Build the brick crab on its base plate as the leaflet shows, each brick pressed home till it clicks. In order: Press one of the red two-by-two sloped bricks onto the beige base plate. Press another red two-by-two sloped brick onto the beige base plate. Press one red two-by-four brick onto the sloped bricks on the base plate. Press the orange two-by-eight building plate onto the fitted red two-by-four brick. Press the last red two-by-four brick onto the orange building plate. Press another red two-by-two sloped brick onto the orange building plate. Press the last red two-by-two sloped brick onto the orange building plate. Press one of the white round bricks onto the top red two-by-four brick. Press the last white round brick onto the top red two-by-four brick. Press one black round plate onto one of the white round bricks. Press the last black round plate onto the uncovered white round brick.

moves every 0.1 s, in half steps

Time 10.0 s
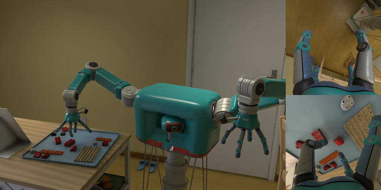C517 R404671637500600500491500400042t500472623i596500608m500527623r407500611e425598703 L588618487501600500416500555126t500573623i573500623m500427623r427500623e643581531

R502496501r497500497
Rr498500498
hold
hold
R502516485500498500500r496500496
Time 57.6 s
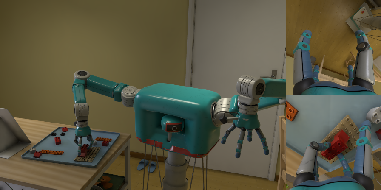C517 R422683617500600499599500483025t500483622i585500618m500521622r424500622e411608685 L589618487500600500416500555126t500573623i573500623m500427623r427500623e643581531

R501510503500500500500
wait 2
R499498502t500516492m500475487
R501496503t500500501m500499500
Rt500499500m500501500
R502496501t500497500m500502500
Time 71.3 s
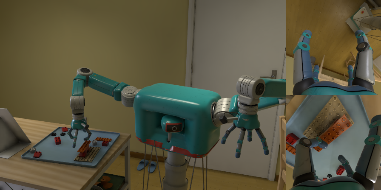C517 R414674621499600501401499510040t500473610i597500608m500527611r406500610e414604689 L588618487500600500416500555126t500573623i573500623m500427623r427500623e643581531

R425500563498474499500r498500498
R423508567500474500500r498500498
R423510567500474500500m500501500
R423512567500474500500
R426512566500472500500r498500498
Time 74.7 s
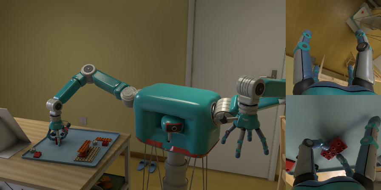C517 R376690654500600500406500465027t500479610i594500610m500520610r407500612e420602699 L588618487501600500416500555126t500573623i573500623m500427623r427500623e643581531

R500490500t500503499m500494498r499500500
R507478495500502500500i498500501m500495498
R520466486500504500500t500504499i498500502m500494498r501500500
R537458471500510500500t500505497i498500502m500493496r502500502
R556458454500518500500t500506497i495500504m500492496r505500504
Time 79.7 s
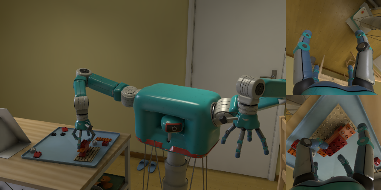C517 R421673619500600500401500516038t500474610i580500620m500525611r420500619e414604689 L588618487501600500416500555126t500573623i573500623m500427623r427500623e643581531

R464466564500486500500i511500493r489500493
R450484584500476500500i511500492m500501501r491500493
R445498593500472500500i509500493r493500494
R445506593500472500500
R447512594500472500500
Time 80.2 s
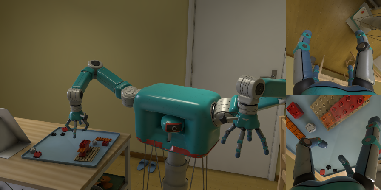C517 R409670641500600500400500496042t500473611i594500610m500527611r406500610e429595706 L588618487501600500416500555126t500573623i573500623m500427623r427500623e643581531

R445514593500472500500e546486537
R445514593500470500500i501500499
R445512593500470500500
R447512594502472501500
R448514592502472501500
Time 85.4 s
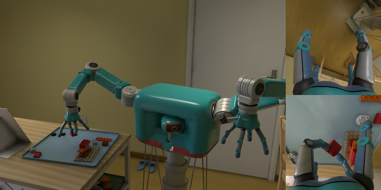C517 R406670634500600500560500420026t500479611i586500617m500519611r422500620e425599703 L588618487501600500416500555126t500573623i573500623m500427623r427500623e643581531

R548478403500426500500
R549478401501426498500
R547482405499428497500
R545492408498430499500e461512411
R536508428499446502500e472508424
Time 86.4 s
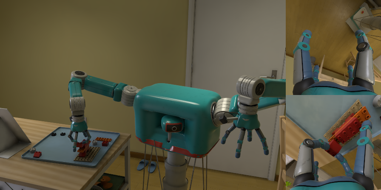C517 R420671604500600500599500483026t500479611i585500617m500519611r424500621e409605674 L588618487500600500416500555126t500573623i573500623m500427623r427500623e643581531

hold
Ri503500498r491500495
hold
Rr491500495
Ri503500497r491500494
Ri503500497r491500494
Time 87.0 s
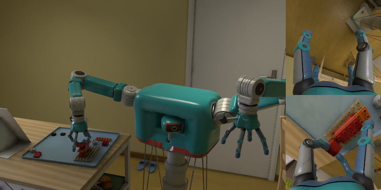C517 R420671604500600500598500483026t500479611i588500615m500519611r415500616e409605674 L588618487501600500416500555126t500573623i573500623m500427623r427500623e643581531

Ri503500497r491500494
Rr492500494
Ri504500497r493500494
hold
hold
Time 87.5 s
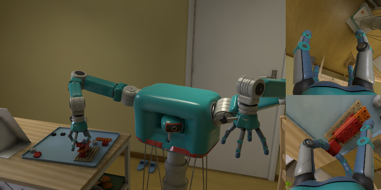C517 R420671604500600500598500483026t500479611i588500615m500519611r403500608e409605674 L588618487501600500416500555126t500573623i573500623m500427623r427500623e643581531

R501506503501498498500
R501512503501496498500
R502516505
R503514506
R503508506
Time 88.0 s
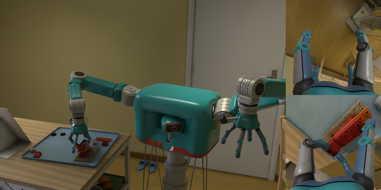C517 R420674605501600501599500484026t500479611i590500614m500519611r402500607e408606674 L588618487501600500416500555126t500573623i573500623m500427623r427500623e643581531

hold
hold
hold
hold
R500500500497500501500i506500494
R503506499
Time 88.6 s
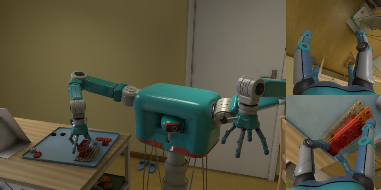C517 R420675605500600499599500484026t500479611i591500613m500519611r402500607e408606674 L588618487501600500416500555126t500573623i573500623m500427623r427500623e643581531

R502510501
R502512501i506500494
R502512501i506500494
R501512503i506500494
R500510504
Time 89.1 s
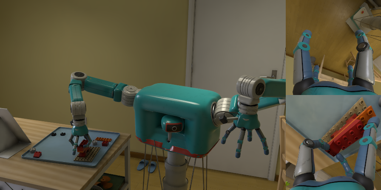C517 R420677605500600499599500484027t500479611i594500611m500519611r402500607e408607674 L589618487500600500416500555126t500573623i573500623m500427623r427500623e643581531

R502510505
R502512505
hold
R502512505
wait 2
R501498503500500500500t500506498i503500497m500491496
R500498504t500500501i501500500m500499500
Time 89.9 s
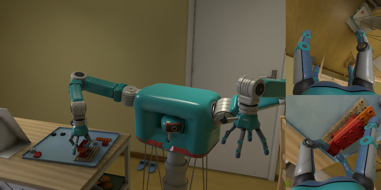C517 R420677605500600499599500484027t500479611i594500610m500519611r402500607e408607674 L588618487501600500416500555126t500573623i573500623m500427623r427500623e643581531

Rt500498500m500501500
R501498503503500499500t500496500m500503500
R501492503t500495500i500500501m500504500
R499482502t500495500m500508500
R492468502i501500499r501500501
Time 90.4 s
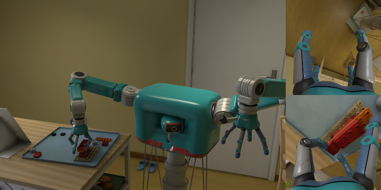C517 R420675605500600500599500484037t500474611i594500610m500524611r402500607e408607675 L588618487501600500416500555126t500573623i573500623m500427623r427500623e643581531

R480458503i501500499
R473466503t500499500r501500502
R472478505i503500497
R482488504
hold
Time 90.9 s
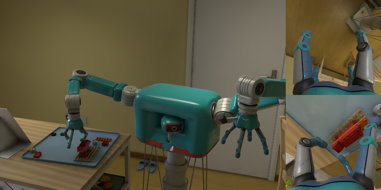C517 R414669606500600500599500484042t500472611i594500611m500528611r403500608e410605677 L588618487501600500416500555126t500573623i573500623m500427623r427500623e643581531

R500498500i503500497
hold
Rt500500501
Rt500495505m500505505
Rt500481512m500519512
Rt500468513m500531513
Rt500464508m500536508
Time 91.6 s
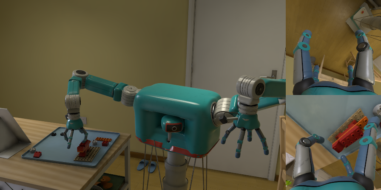C517 R414669606500600500599500484074t500456622i594500611m500543622r403500608e410605677 L588618487501600500416500555126t500573623i573500623m500427623r427500623e643581531

Rt500473501
Rt500484498m500518498
hold
Rm500505499
R496496502t500504500i503500498m500496500
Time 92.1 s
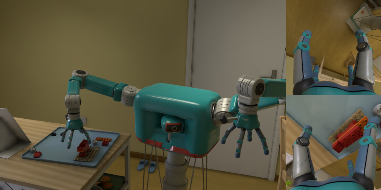C517 R414669606500600500599500484126t500428623i594500611m500572623r403500608e410605677 L588618487501600500416500555126t500573623i573500623m500427623r427500623e643581531

R477490503t500515500m500488500
R453486506t500513500m500488500
R426494509t500510499m500489499
R406508511t500505500m500489500
R396518513t500504500m500488500
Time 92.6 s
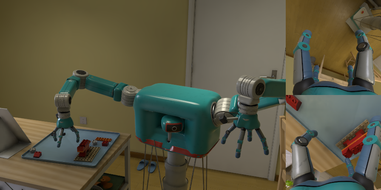C517 R399668608501600500599499484101t500443623i596500609m500557623r403500608e410606678 L588618487500600500416500555126t500573623i573500623m500427623r427500623e643581531

R396522513499498502500t500504500m500488500
R397524511t500505500m500488500
R399524512t500507500m500488500e491512472
R405524510t500508500m500488500e488516464
R412522510t500509500m500488500
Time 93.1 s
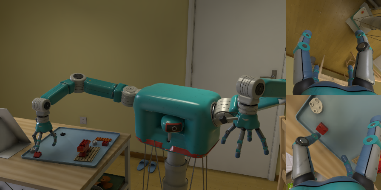C517 R371675611501600499599499485075t500451623i596500609m500540623r403500608e407610672 L588618487500600500416500555126t500573623i573500623m500427623r427500623e643581531

R433522508t500508500m500488500
R455516507t500508500m500495500
R479508504t500512500m500495500
R495500502502500501500t500512500m500497500
Rt500503499m500494499
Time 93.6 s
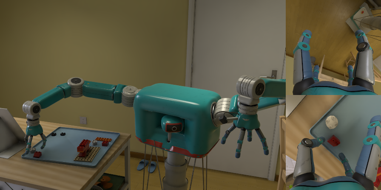C517 R360679612500600500599500485050t500466623i596500609m500529623r403500608e406614666 L588618487500600500416500555126t500573623i573500623m500427623r427500623e643581531

Rt500512496i497500503m500479492r503500503
R502498501t500504499i499500500m500495499r501500500
Rt500515495i497500503m500484493r503500502
Rt500499502i501500499m500511504r499500499
Ri503500497m500510503r498500498
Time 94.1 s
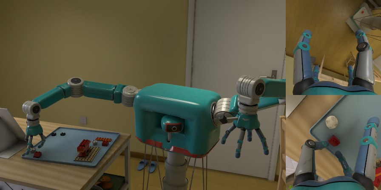C517 R360679612500600500599500485024t500479620i593500611m500515619r408500612e406614666 L588618487501600500416500555126t500573623i573500623m500427623r427500623e643581531

R502500501i503500497r498500498
R503518502i503500497r497500497
R503536502i502500498
R503540502i502500498r497500497
R502532501
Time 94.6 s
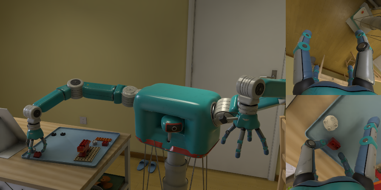C517 R361685612500600500599500485042t500473623i594500611m500527623r408500612e405616666 L588618487501600500416500555126t500573623i573500623m500427623r427500623e643581531

R502518501
Ri502500498r494500495
hold
hold
Ri502500498r498500498
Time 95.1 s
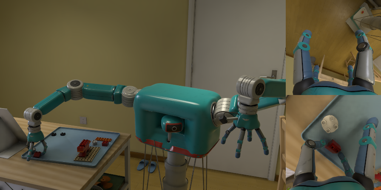C517 R361688612500600500599500485042t500473623i592500612m500527623r404500609e405617666 L588618487501600500416500555126t500573623i573500623m500427623r427500623e643581531

hold
Ri502500498
Ri502500498
Rt500504500i505500495m500496500
Rt500505500
Rt500505500m500496500
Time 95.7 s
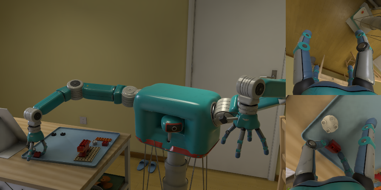C517 R361688612500600500599500485037t500475623i591500613m500525623r406500610e405617666 L588618487501600500416500555126t500573623i573500623m500427623r427500623e643581531

Rt500505500m500495500
Rt500505500
Rt500505500m500495500
Rt500505498i504500497m500492497
Rt500517490i502500499m500475486r501500500
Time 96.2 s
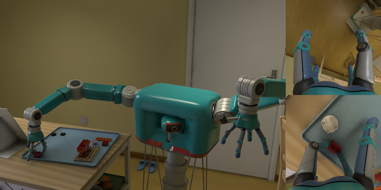C517 R361688612500600500599500485029t500480624i593500612m500522624r406500610e405617666 L588618487501600500416500555126t500573623i573500623m500427623r427500623e643581531

Rt500527481i499500501m500462471r503500502
Rt500530478i495500504m500460467r505500504
R503494502t500529479i494500505m500460467r505500504
R516480504t500528480i494500505r503500502
R531464511r502500501
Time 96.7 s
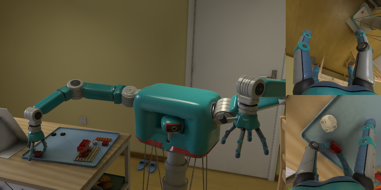C517 R362687612500600500599500485025t500483622i589500615m500521622r413500616e406616667 L588618487501600500416500555126t500573623i573500623m500427623r427500623e643581531

R555454517i496500502r502500501
R575454522r503500502
R586458526i497500502r505500503
R590464528498502499500i494500503
R590466528
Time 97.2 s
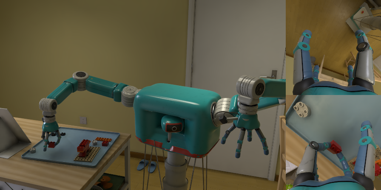C517 R382676618499600500599501485025t500483622i583500618m500521622r418500619e411607683 L588618487501600500416500555126t500573623i573500623m500427623r427500623e643581531

R592468529
R592468529t500527481i496500502r502500501
R592468529501502498500
R593472527
R591476526
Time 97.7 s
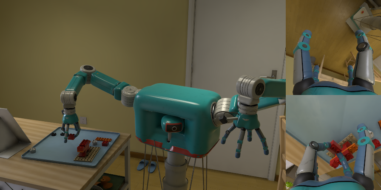C517 R407668625499600500599501483025t500483622i577500621m500521622r421500620e418601695 L588618487501600500416500555126t500573623i573500623m500427623r427500623e643581531

R586484526
R578494525
R555508517
R532518509
R514514503
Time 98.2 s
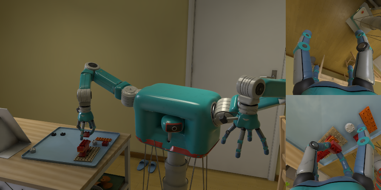C517 R424669630499600500599501483025t500483622i576500622m500521622r421500621e423598701 L588618487501600500416500555126t500573623i573500623m500427623r427500623e643581531

R503504502
hold
hold
Ri512500492m500459466r489500492
Ri516500490r486500491
Ri516500489r486500490
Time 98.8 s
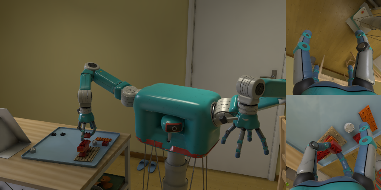C517 R425670631500600500599500483025t500483622i584500617m500521622r414500616e423599700 L588618487501600500416500555126t500573623i573500623m500427623r427500623e643581531

Ri514500489r488500490
hold
Rr494500494
Rr494500494
Rr494500494
hold
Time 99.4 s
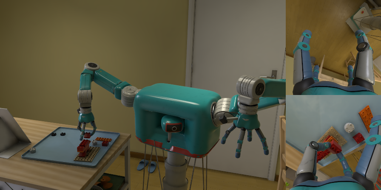C517 R425670631500600500599500483025t500483622i596500608m500521622r404500609e423599700 L588618487500600500416500555126t500573623i573500623m500427623r427500623e643581531

hold
R500506500500502500500
R498516499
R497520498
R498518496
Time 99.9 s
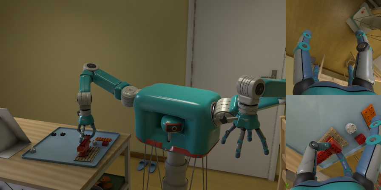C517 R424673630500600500598500483025t500483622i596500608m500521622r403500607e422599699 L588618487501600500416500555126t500573623i573500623m500427623r427500623e643581531

R499510497
hold
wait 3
R500500500
R500506500501498498500
R500510500
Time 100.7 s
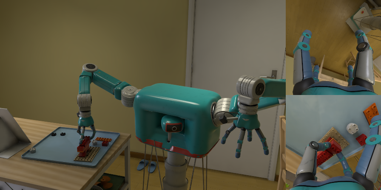C517 R424675630500600500599500483025t500483622i596500608m500521622r403500607e421600698 L588618487500600500416500555126t500573623i573500623m500427623r427500623e643581531

R500512500
R500512500
R500510500
R500508500
hold
R501510498
hold
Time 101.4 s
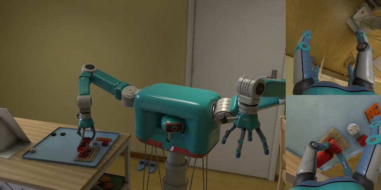C517 R424677630500600500599500483025t500482622i596500608m500520621r402500607e420600697 L589618487500600500416500555126t500573623i573500623m500427623r427500623e643581531

hold
hold
R498496499t500515492i501500499m500476487r498500499
Rt500501500i499500500m500499500r499500500
R498498499t500499500i501500500m500501500
R502494501t500498500i501500500m500502500
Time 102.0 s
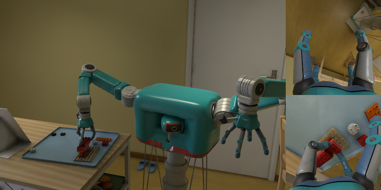C517 R424676629501600500599499484028t500480622i595500608m500522622r401500606e420600697 L588618487501600500416500555126t500573623i573500623m500427623r427500623e643581531

R502490501t500497500i501500499m500503500r501500501
R500480500t500497499
R500458500
R496436500500502500500t500497500i499500500m500502500
R475430500500514500500t500497501m500502500r501500500
